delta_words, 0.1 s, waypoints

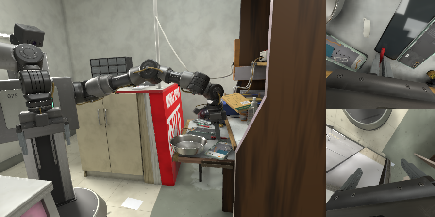R -391 232 573, 0 100 0, 85 0 53, 110. L 238 322 816, 12 99 -3, 24 0 97, 8. Camera 337, -1 21 98, 100 5 0

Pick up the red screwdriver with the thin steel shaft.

R right 49 up 34 away 14 tipaway 1 ccw 1 tipright 12 close 42 L left 57 up 43 away 14 tipaway 0 close 8
